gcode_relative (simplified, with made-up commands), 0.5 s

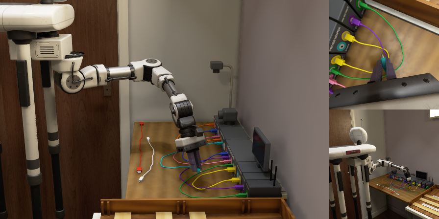R 747 -250 83, 23 -27 -94, -78 -62 -1, 12. Base. Camera 590 -1668 728, 2 96 -28, 100 -2 1

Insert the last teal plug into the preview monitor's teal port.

G91 G1 X39.0 Y7.5 Z-1.6 A-0.3 B0.0 C20.2 S0.0
